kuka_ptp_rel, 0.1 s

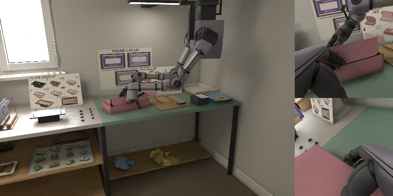R joints 20 1 74 27 -54 49, 629 -173 82, 20 79 -58, 81 -46 -37, 96, tips 16 -13 122, 25 101 125, 5 103 126, -16 105 121, -39 99 105. L joints 28 -6 61 56 -83 -55, 515 18 66, -29 -48 -83, -49 82 -30, 90, tips 15 6 124, 25 -100 125, 5 -99 126, -15 -99 122, -38 -96 106. Torso joints 589. Base. Camera 419 1666 610, 1 -96 -29, -100 0 -2

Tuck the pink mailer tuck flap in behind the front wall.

R: PTP_REL {A1 0.13, A2 0.17, A3 -0.08, A4 0.53, A5 -0.33, A6 0.15}
R: GRIP(81.6)
R: SET_middle({middle_x 0.0, middle_y 1.0, middle_z -0.1})
L: PTP_REL {A1 -0.09, A2 -0.07, A3 0.79, A4 0.18, A5 -0.44, A6 0.48}
L: GRIP(90.9)
